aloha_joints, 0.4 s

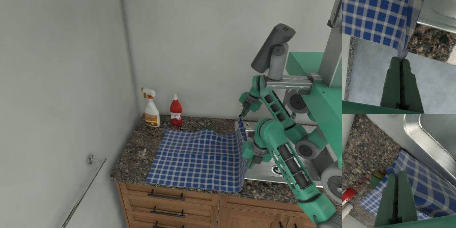R joints 39 -63 70 125 114 155 -157, 225 -416 156, 23 -18 -96, -75 59 -30, 2. L joints -47 -59 84 105 110 159 -114, 231 -5 156, 17 -17 -97, -99 -1 -17, 2. Torso joints 317. Base. Camera 390 763 912, 18 -82 -54, -98 -19 -5
[-0.812, -1.024, 1.466, 1.835, 1.917, 2.773, -1.984, 0.02, 0.676, -1.091, 1.219, 2.187, 1.989, 2.705, -2.735, 0.02, 0.317, 0.000, 0.000, 0.000]

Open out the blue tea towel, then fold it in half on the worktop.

[-0.649, -0.781, 1.580, 1.607, 1.953, 2.729, -2.111, 0.00, 0.527, -0.903, 1.438, 1.923, 1.977, 2.714, -2.747, 0.00, 0.316, 0.000, 0.000, 0.000]
